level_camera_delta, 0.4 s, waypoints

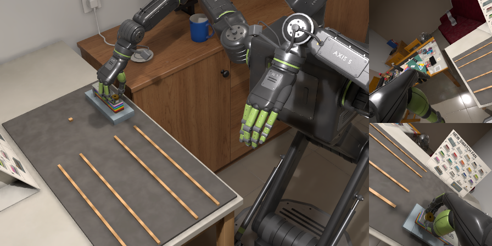R -287 1019 1327, 0 100 2, -78 1 -62, 16, tips 15 31 124, 24 61 125, 6 63 125, -10 43 56, -22 42 51. L 127 755 857, 0 100 0, 67 0 74, 96, tips 15 12 123, 21 -106 124, 4 -106 125, -13 -107 122, -28 -104 102. Base. Camera 1945, -4 65 76, 100 6 0

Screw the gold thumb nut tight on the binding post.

R499500499500573501485t502516495i499493498m500492497r500500500l501500500 L500500500 B500500500
